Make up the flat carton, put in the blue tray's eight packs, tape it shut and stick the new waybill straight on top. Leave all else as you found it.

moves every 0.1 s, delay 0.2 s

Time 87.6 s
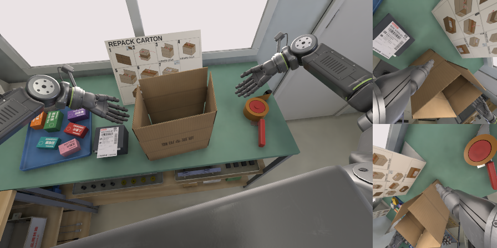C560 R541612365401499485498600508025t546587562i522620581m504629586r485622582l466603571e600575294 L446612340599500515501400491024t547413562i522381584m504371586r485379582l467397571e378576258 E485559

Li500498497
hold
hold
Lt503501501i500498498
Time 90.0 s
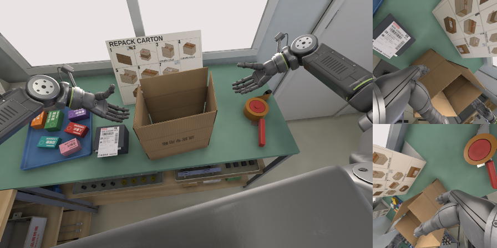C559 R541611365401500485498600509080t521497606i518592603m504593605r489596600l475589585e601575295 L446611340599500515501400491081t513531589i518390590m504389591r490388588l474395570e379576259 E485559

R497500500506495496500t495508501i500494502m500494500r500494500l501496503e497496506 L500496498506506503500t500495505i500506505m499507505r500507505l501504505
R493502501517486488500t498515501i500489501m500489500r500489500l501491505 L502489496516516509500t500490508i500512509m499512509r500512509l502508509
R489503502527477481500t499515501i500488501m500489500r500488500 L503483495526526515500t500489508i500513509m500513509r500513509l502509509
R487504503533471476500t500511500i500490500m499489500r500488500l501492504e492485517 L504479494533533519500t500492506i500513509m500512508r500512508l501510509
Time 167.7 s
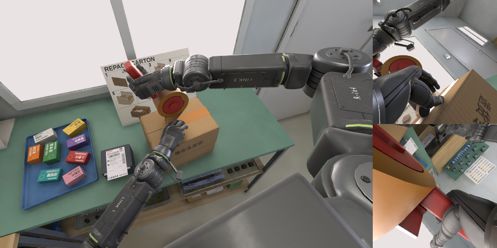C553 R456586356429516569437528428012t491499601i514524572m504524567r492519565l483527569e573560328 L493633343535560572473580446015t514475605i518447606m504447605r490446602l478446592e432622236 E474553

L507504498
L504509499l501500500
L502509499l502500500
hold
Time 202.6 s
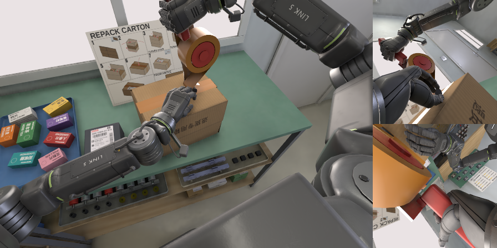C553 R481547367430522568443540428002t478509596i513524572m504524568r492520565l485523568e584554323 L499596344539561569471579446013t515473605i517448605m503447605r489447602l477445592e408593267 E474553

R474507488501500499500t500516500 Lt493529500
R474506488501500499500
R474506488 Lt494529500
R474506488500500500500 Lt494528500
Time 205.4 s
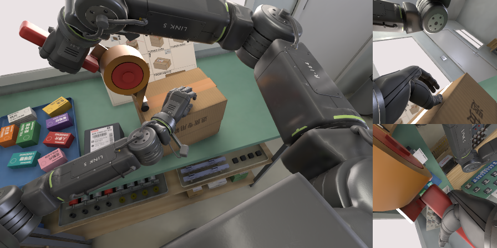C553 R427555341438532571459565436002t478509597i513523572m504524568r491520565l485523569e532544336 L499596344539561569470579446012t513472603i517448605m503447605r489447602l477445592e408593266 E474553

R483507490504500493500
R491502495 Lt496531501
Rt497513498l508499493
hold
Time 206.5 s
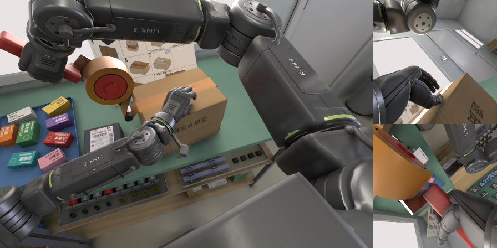C553 R421557338440533573464570439002t480510598i514525573m504525568r492520565l486522568e523541334 L499596344539561569471579446012t513472604i517448605m503447605r489447602l477445592e408593266 E474553

Lt494531501
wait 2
R497507497502499495500
R494514496504499492500
R491520495506499489500 Lt495531500
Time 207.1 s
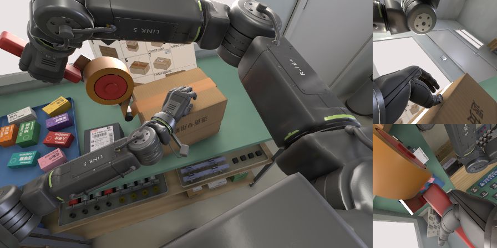C553 R421558338440533573465571439002t480510597i514525573m504525568r492520565l486522568e523542334 L499596344539561569471579446012t513472604i517448605m503447605r489447602l477445592e408593266 E474553

R491522495506500488500
R494519496506500489500 Lt495530500
R498516498505500490500
R505508501504500492500e498491498
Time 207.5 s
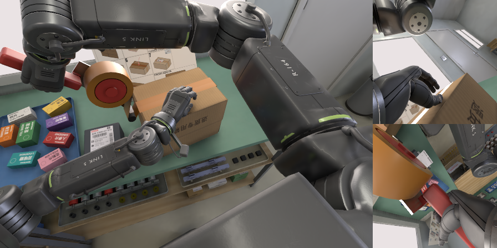C553 R419564337443535574472577443002t480510597i514525573m504525568r492520565l486522568e519542333 L499596344539561569471579446012t513472604i517448605m503447605r489447602l477445592e408593266 E474553

R511502505502500494500e507484500
R515497507502500495500e512483501
R517495507e513488502 Lt494531501
R513497505501500496500e511494502
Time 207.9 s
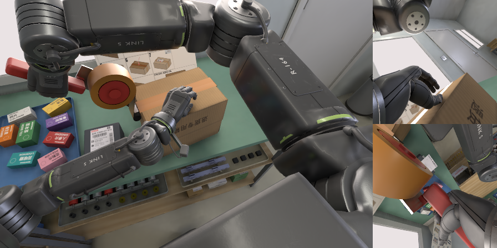C553 R420567337445536576477581446002t480510597i514525573m504525568r492520564l486522568e518540332 L499596344539561569471579446011t513471603i517448605m503447605r489447602l477445592e409593266 E474553

Re506496501
R504499502i499497496 Lt494532501
Rl508499493
Ri499497495
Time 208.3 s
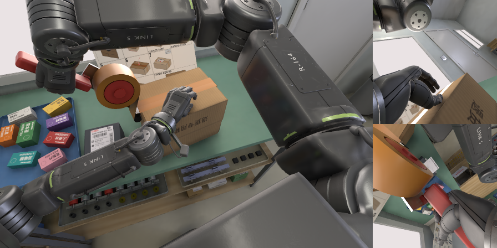C553 R423566339445536576477581446003t481510598i514526575m505525568r493519564l486522568e522537333 L499596344539561569471579447012t513472603i517448605m503447605r489447602l477445592e409593266 E474553

hold
R505498501 Lt493532500
R508494503
R510492504
Lt493531500
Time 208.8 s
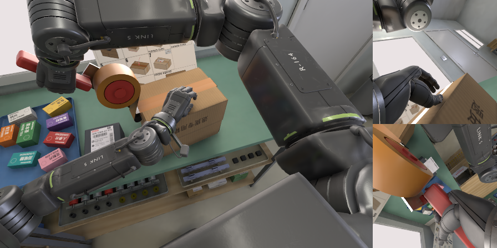C553 R424566339446536576477581446003t481510598i514526574m505525568r493519564l486521567e522537333 L499596344539561569471579447012t513472604i517448605m503447605r489447602l477445592e409593266 E474553

R505500501502499495500
R502508500502499494500
R499514499502499493500 Lt494530500
R498519499503499493500
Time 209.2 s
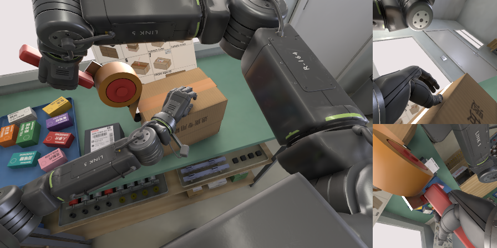C553 R425564340446535576477581446003t481509598i515526575m505525568r493519564l487521567e524537333 L499596344539561569471579446012t513472604i517448605m503447605r489447602l477445592e409593266 E474553

R495521497
R491521496502498495500
R485520494501498496500
R480518492
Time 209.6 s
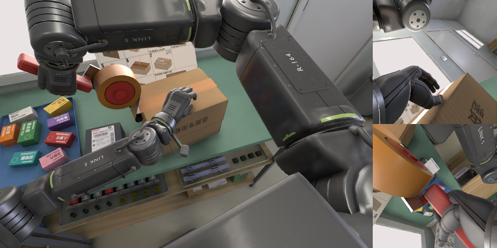C553 R423568339448536577479582447003t480508597i514525574m505524568r493519564l486521567e521537334 L499596344539561569471579447013t513473604i517448605m503447605r489447602l477445592e409593267 E474553

R476504488 Lt494529501
R478490486500498501500 Lt497530501
R485474489499499502500 L500506500t499530502
R493459495498500504500e500477495
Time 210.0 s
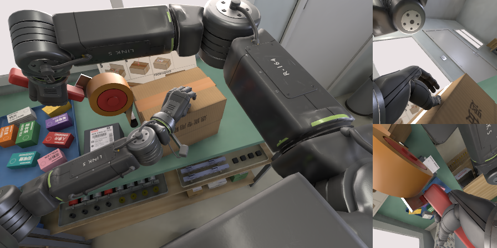C553 R416573336447537577482583447003t480509597i514525574m505524568r493519564l486521567e513539330 L499596343539561569470579446012t509472603i517448605m503447605r489447602l477445592e408593266 E474553

R500448498497500505500e507467495 Lt500530501
R504442501497500506500e511466496 Lt501530501
R511441504496500507500e517473499 Lt501531500
R518442508496500508500e526481503
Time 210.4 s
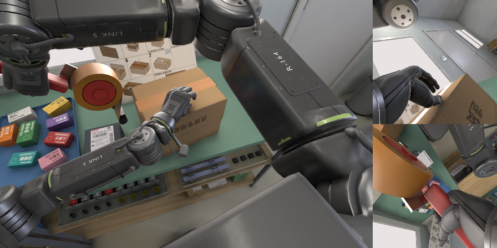C553 R414558334445536575477580445003t480509597i514525574m505524568r493519564l486521567e512531329 L499596344539561569470579447012t510472604i517448605m503447605r489447602l477445592e408593266 E474553

R526444513495500510500e532486506 Lt501530501
R531444515494500510500e537488506 Lt501529501
R528453514495500509500
R520469509
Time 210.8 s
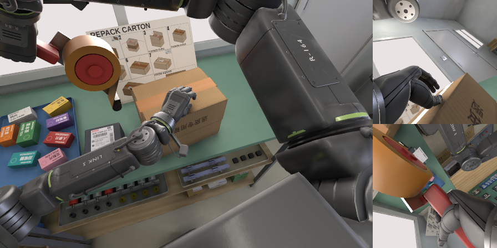C553 R419542337441533574469575442003t480509597i514525574m505524568r493519564l486521567e518526329 L499596344539561569470579447012t512472604i517448605m503447605r489447602l477445592e409593266 E474553

Lt501529501
hold
Lt502529501
hold
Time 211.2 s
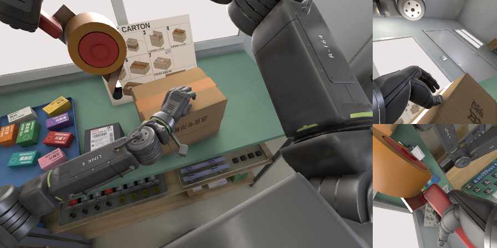C553 R424533339439532573464571439003t480509597i514525574m505524568r493519564l486521567e526524331 L499596344539561569470579446012t512472604i517448605m503447605r489447602l477445592e408592266 E474553

hold
hold
R502499500
R503499500
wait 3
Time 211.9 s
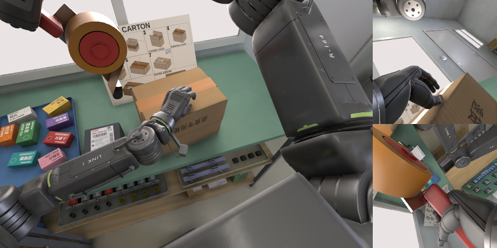C553 R425532340439532573464571439003t480509597i514525574m505524568r493519564l486521567e527524331 L499596344539561569470579446012t513472604i517448605m503447605r489447602l477445592e408592266 E474553

hold
L502499501
L502491500t501530501
R502500499499499500500 L502482499
R502501497498498501500 L501474494t499525500e494482509
R502503493495494504500 L500470484t498518500e491481507
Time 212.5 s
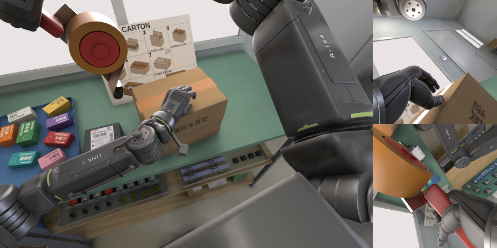C553 R425532340439532573464571439003t480509597i514525574m505524568r493519564l486521567e527524330 L499595344538562569470579446017t514477605i517448605m503447605r489447602l477445592e408592267 E474553

R503505488490490508500 L501469472t498507500e488483503
R506506483484485514500 L500475457t499484501e486490496
R509506481479481520500 L497482447498501499500t499476500
R513503481476479526500 L487491442495501497500t500478499
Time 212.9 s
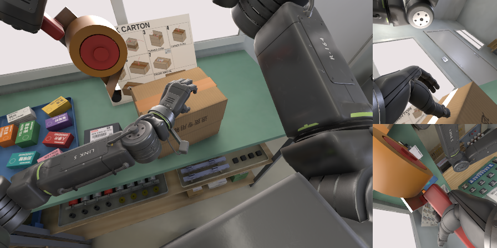C553 R425533338434532568464566434003t480509597i514525574m505524568r493519564l486521567e529527331 L499586340538562569471579446040t513500605i517448605m503447605r489447602l477445592e406587268 E474553

R515499484473479531500 L474498444491502495500
R518492491472482536500 L457507453486502494500e453491456
R521486500472487539500 L444514462482503495500t500498499e444478447
R525481513472495541500 L434520470479502498500e441464441
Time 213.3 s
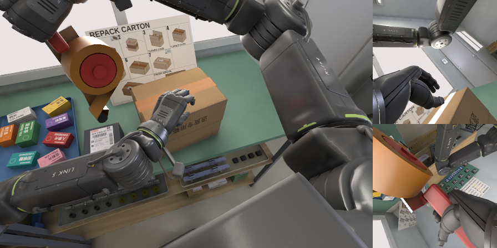C553 R427535331414526545467538414003t480509597i514525574m505524568r493519564l486521567e538543335 L495582323540563566472577443016t513476605i517448605m503447605r489447602l477445592e399586263 E474553

R529479526473502541500t496513498 L428524476478502501500e444455436
R533481538474510541500 L426525479479501506500e451447437
R536485549475517539500 L424526482481499510500e461443441
R538493557476523536500 L424525484483497514500
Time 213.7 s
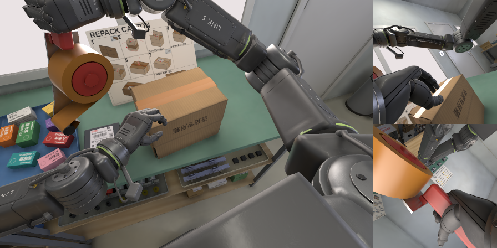C553 R434529333405498532468497405003t480509597i514525573m505524568r493519564l486521567e546566333 L477588313544574551472565429014t513474604i517448605m503447605r489447602l477445592e381578246 E474553

R540501562476527533500l508499492 L423524486485495516500
R541511563476530529500 L422521489487493517500
R542519562476532525500 L421518491489491516500
R543527559475532521500 L420513493491489515500
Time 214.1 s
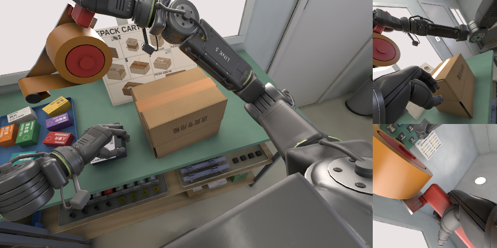C553 R446525350420473553459459418002t480509597i514524573m504524568r492519564l486521568e548586326 L453597308533587537467547418014t513474604i517447605m503447605r489447602l477445592e370562228 E474553

R545533555474531518500 L419508495493487513500
R547538549471530515500 L418502498495484510500
R549543543468528512500 L418496500496482507500
R552546536464525508500 L418490502498480503500
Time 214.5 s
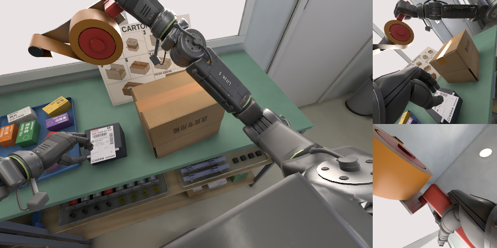C553 R460532370449474582451430448002t480509597i514524573m504524568r492519564l486521568e550599317 L427603306514594530469533411014t513474604i517447605m503447605r489447602l477445592e368553214 E474553

R554549530461522505500e527493498 L422486502500480501500e503492475
R557548521457517501500e545481499 L440487502501484500500
R558548513454512498500e552470500 L462491501501490500500
R559543505451507494500e562453502 L482494500
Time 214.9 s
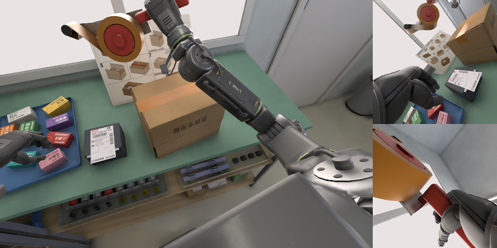C553 R477546383476502597450414489002t480509597i514524572m504524568r492519564l486521568e560599314 L401601306504596529486529405014t513474604i517447605m503447605r489447602l477445592e369550204 E474553

R559540498450502492500e564442500
R558533490449497489500 L499498499500499500500
R557526484449492488500 L500499499
R555519479450488488500
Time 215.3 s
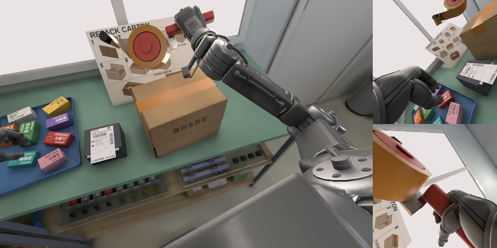C553 R495563387487549586448423536002t480509597i514524572m504524568r492519564l486521568e578588314 L391599307502596529494530405014t513474604i517447605m503447605r489447602l477445592e369549201 E474553

R554512476451484488500
R552506473452481489500
R547501472455479490500
R533497478467483494500
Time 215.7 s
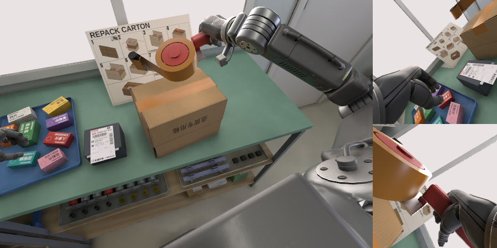C553 R512573380491587548434458562002t480509597i514524573m504524568r492519564l486521567e595567310 L391599307502596529495529405014t513474604i517447605m503447605r489447602l477445592e369549201 E474553

R518496486480489498500
hold
hold
hold
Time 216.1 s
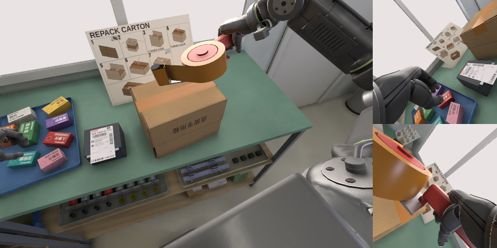C553 R524574372494599510420489559002t480509597i514524573m504524568r492519564l486521567e598559308 L391599307502596529495529405014t513474604i517447605m503447605r489447602l477445592e369549201 E474553

R500498498498500501500
R500498499498500502500
hold
R500498499
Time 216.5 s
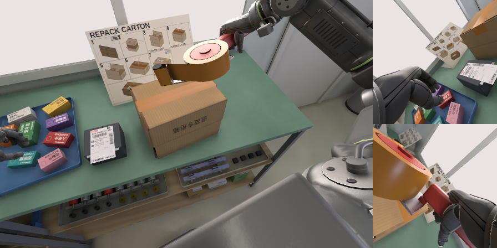C553 R525574372494600507419491558002t480509597i514524573m504524568r492519564l486521567e597560309 L391599307502596529495529405014t513474604i517447605m503447605r489447602l477445592e369549201 E474553

hold
hold
R500498498499500502500
R499497497 L501500499
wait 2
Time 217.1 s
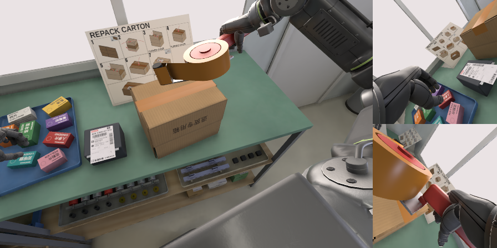C553 R525574372493600506419490558002t480509597i514524573m504524568r492519564l486521567e597560309 L391599307502596529495529405014t513474604i517447605m503447605r489447602l477445592e369549201 E474553

L501499499
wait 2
E495498
E474491
E441481
